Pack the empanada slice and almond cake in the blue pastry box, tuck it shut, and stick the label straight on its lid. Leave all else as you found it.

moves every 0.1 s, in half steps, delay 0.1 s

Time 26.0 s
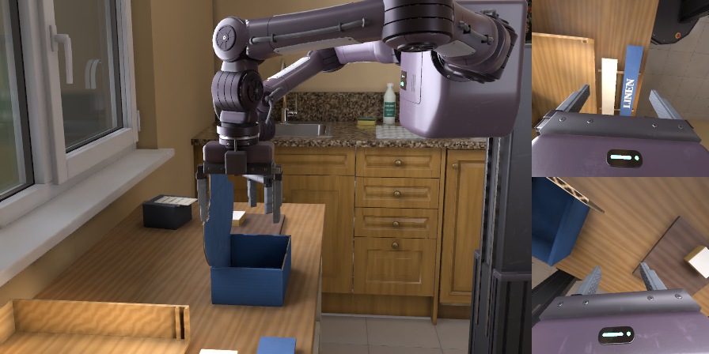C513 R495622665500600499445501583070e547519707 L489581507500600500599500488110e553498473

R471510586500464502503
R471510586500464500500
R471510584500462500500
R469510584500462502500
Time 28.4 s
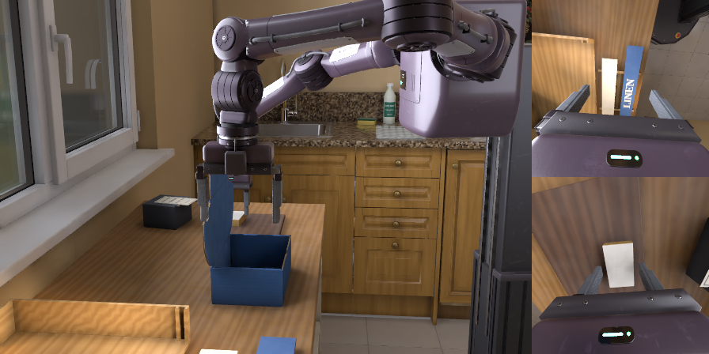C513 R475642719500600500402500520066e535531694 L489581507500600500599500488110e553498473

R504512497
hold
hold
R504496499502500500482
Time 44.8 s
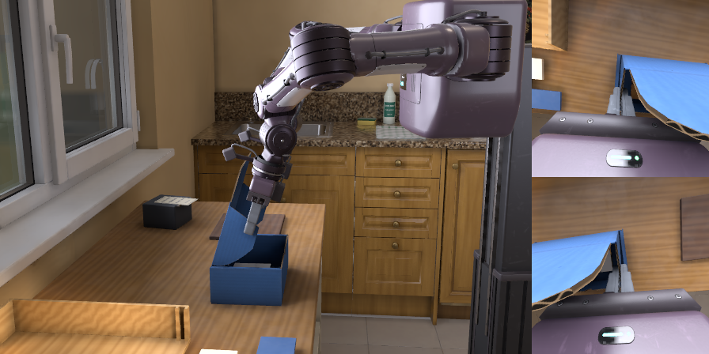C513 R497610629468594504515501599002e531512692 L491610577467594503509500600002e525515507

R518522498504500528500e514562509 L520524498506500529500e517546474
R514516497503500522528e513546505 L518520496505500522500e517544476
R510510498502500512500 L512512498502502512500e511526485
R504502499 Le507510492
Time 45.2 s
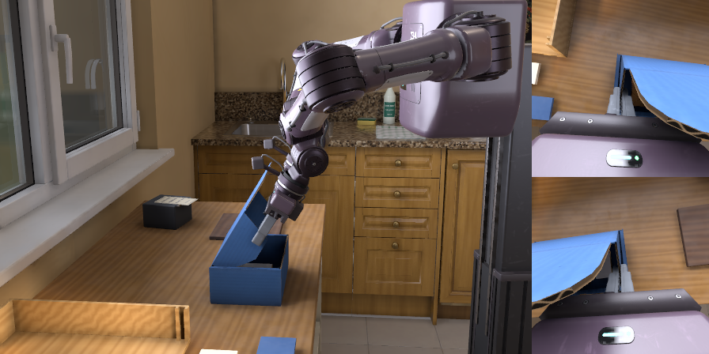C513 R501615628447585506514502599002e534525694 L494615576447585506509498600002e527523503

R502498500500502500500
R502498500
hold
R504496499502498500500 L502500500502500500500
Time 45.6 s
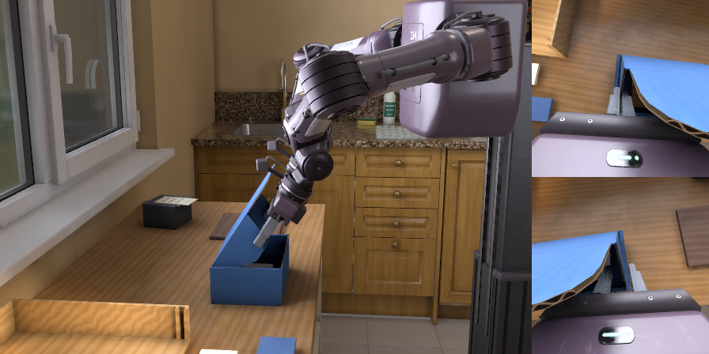C513 R501616628446584507515502599030e534526694 L495616576446584506509499600002e528525502

R510486498506492499500e503508505
R516476499510484498503e509510506
R522468499514478499500
R526462499516472499500
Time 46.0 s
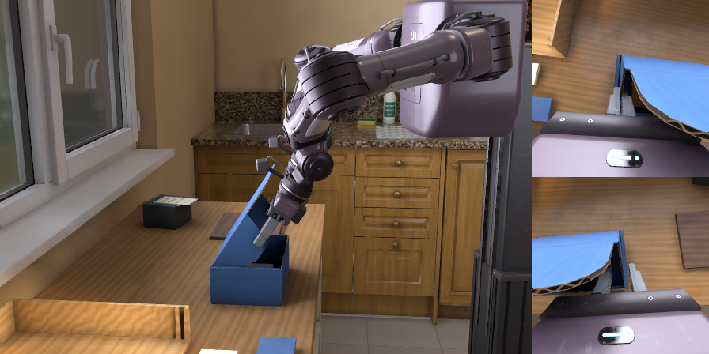C513 R502613629446584506508498600030e536527695 L495616576445584506509499600002e528525502

R519468502515470503500
R509480506512470508500
R506486507508468509500
R504488507504468509500
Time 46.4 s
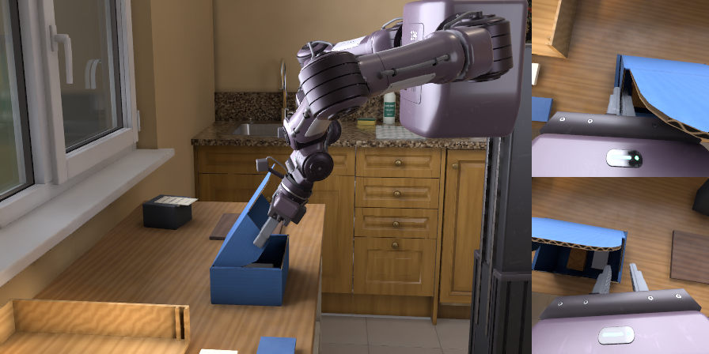C513 R506607629443582503486487598033e538524699 L495616576445584506509498600002e528525502

R502488508504468509500
R501486506504468511500
R501486504504466511500e581488546
R499486506504466511500e582498540
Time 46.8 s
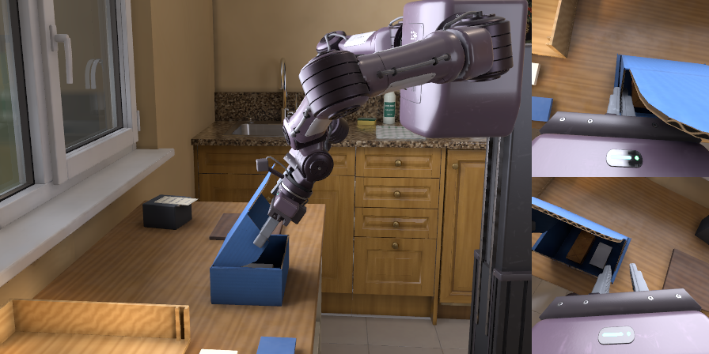C513 R507605631438578492464481591033e554518711 L495616576446584506509499600002e528525502

R499488506502468512500e574502530
R499488506503468514500e566502521
R499486504505466513500e559498516
R498486502506466511500e548494513
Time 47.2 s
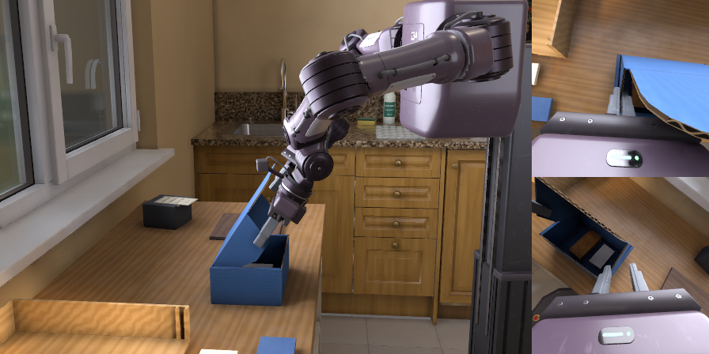C513 R506602633436573479444474579033e571518718 L495616576445584506509499600002e528525502

R498486502506468511500
R496486501504468511503
R496484501504468511500
R494484501506468511504
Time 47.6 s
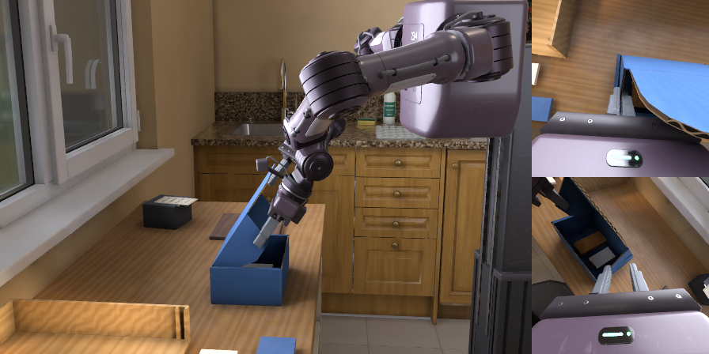C513 R505599634437569465429466561033e581516720 L495616576446584506509499600002e528525502

R492482500506466509500
R491482496504466509504
R491482496504468511500
R491482496504468511500
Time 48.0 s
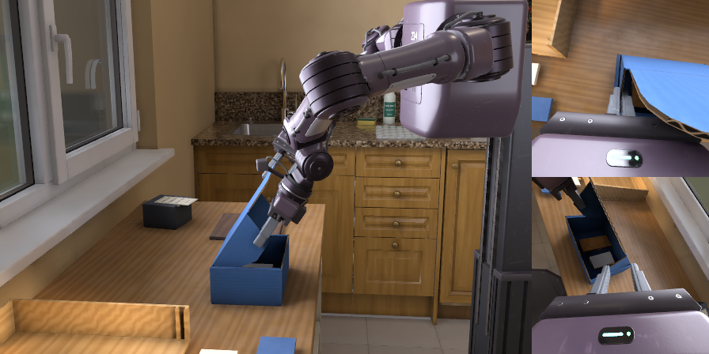C513 R503595634442566452419458540038e586515721 L495616576446584506509499600002e528525502

R491480496506468509500
R491482496506470509500
R493486495504476509503
R497488496503482505500
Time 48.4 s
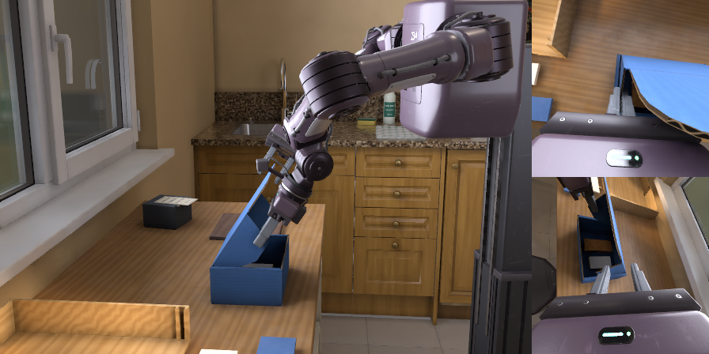C513 R501592634450564442415450518038e586515721 L495616576446584506509499600002e528525502

hold
R502496498500498502500
hold
hold
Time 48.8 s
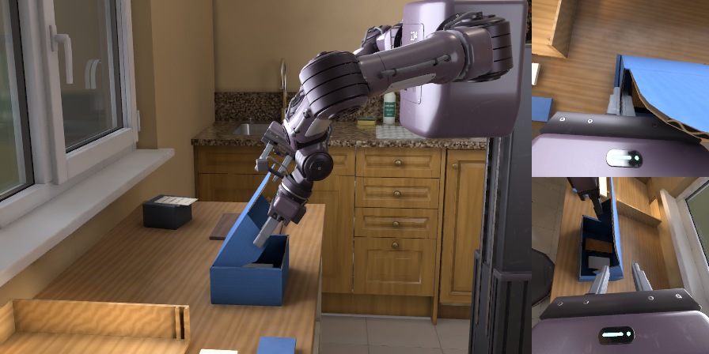C513 R500590633453563438416447510041e585514721 L495616576446584506509499600002e528525502

hold
hold
R502500498
R500500498
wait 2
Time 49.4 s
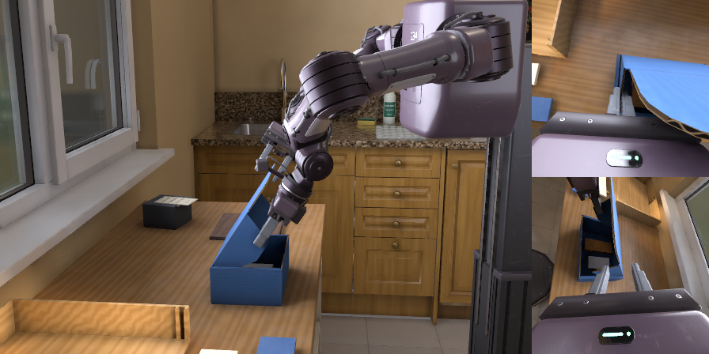C513 R500590634453563438416447510041e585514721 L495616576446584506509499600002e528525502

hold
R503494485
R506488470500500500497
R508482449
R508476431500498500500
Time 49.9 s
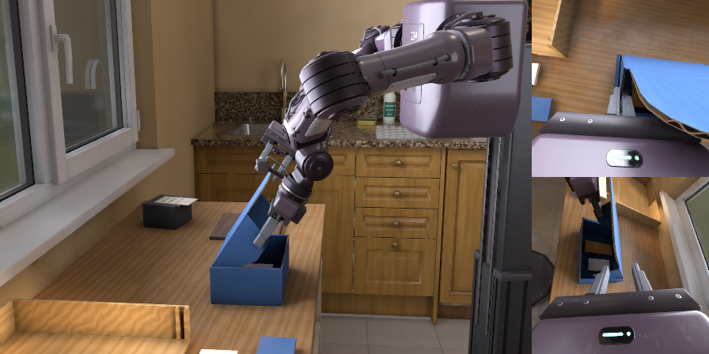C513 R500589630453563438416447510041e584515721 L495616576446584506509499600002e528525502

R509470416
R508468410500498500494
R507474417
R503482428500500500490e423496473
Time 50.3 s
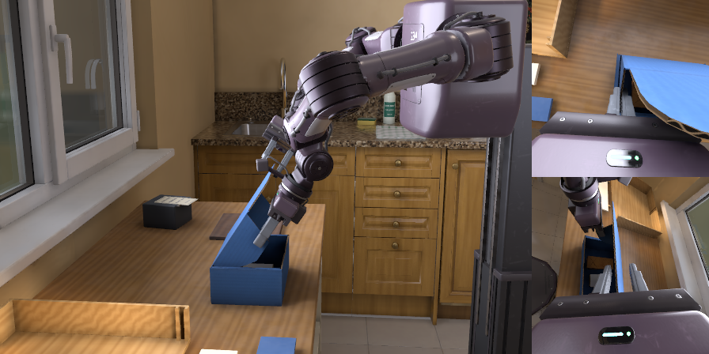C513 R501583613454563438416447509032e571515718 L495616576446584506509499600002e528525502

R496500450
R490514469
R495512485
R501502494
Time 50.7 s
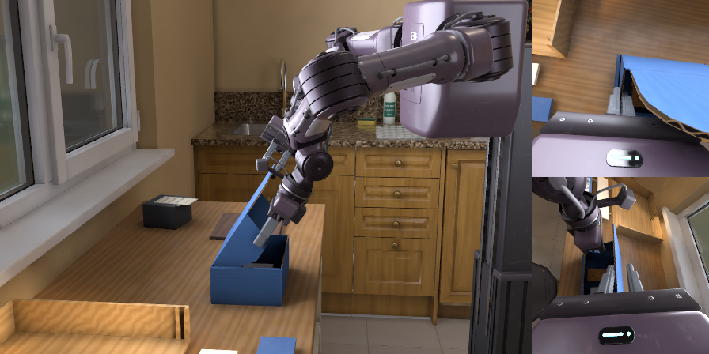C513 R500583602454563438415447509022e557516713 L495616576446584506509499600002e528525502

hold
R502498500500500500478 L502500500502500500528
hold
hold
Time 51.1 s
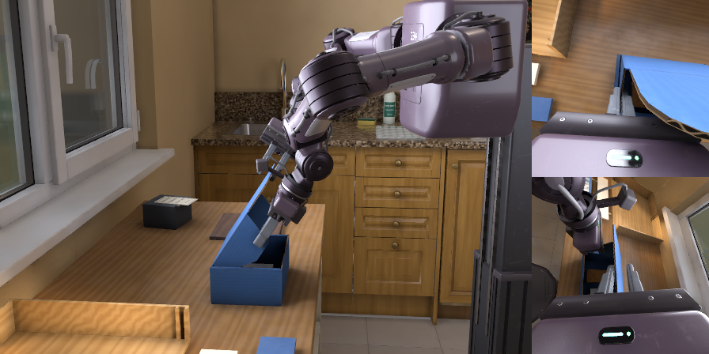C513 R500583601454563438415447509022e556516713 L495616576446584506509499600002e528525502

hold
hold
hold
hold
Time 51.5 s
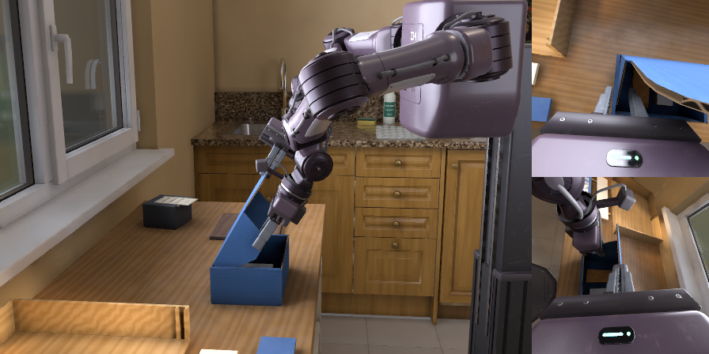C513 R499583601454563438415447509002e556516713 L495616576446584507509498600030e528525502

hold
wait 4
L510484498494508501500e502500498
L518472496488518502504e507504492
L523464495484524501500
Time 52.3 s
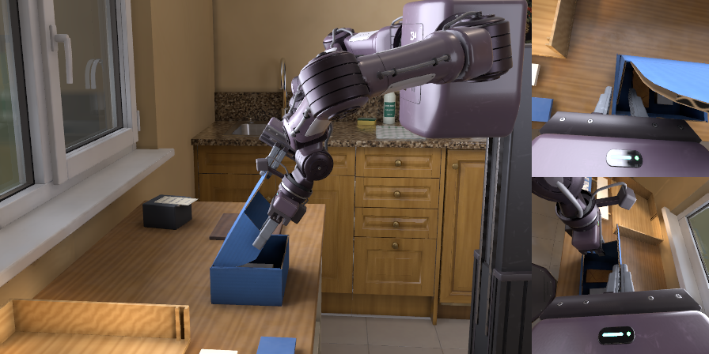C513 R499583601454563438416447509002e557516713 L495614576446584507512500599030e528525501

L524460487482524500500
L520468459492514493500
R504500497500500502500 L512478430505502483497
R505504497502500510500 L494484424513498475500
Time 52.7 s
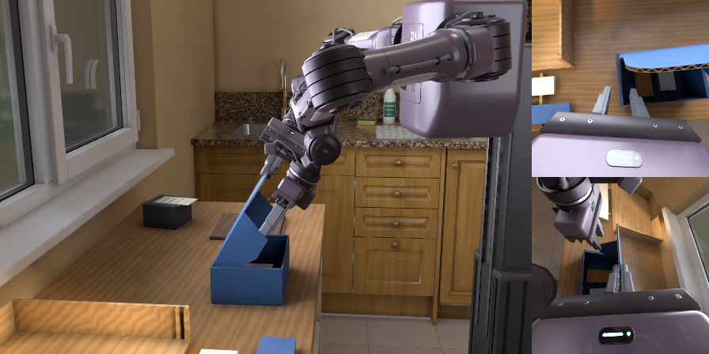C513 R500583602454563437415447509002e556516713 L500607572448585506527509596034e530521496

R509506496502500520500 L475484438515496472486e551476432
R511508496502500528500 L449484470517496472500e520478479
R514510497503500532500 L427484501516494470490e485484515
R513512501503500534500e502522502 L417484522516494468500e464494540
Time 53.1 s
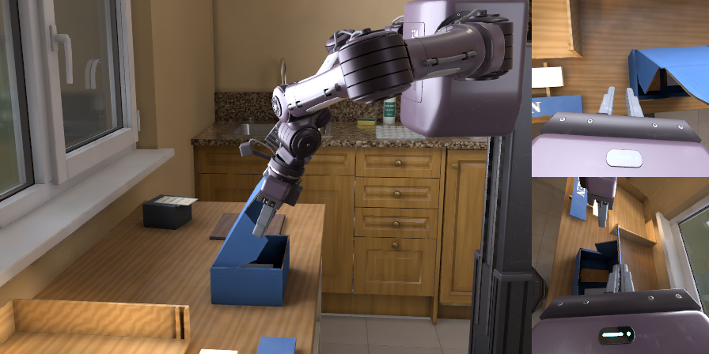C513 R501585600446557438423436508002e558518714 L494604559466593515525494597020e540516482

R511512502503500536500e494532493 L417482532516496468490e455496558
R510512500503500536500 L431486539516496470500
R510514500503500536500 L446488552517494472500
R508514498502500536500 L470492574512496479500
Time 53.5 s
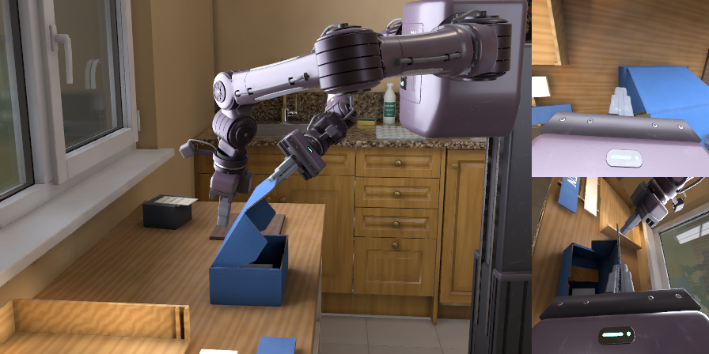C513 R504588601433544440442419505002e558526712 L476600566488596526518477596000e531515494

R510514498502500536500e493560477 L491498592506498489500
R510514498503500536500 L508502598505498493500
R508514500504500538500 L520506598505498493500
R506514499504500538500 L524508587503498493500e485510566
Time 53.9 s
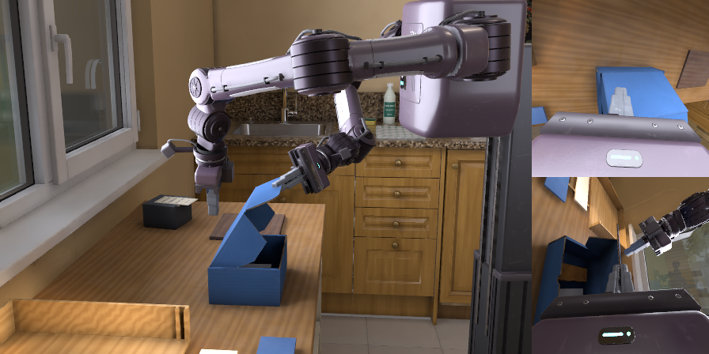C513 R505591601424527441465406503002e556538708 L472600585500595532512468594000e523517511

R504514497503500536500 L525508570503500495500e489504553
R502514498503500536500e500548471 L527510543504500497500e496510527
R503514495503500536500e513550473 L528510519
R503516495503500536500e517548474 L531512502
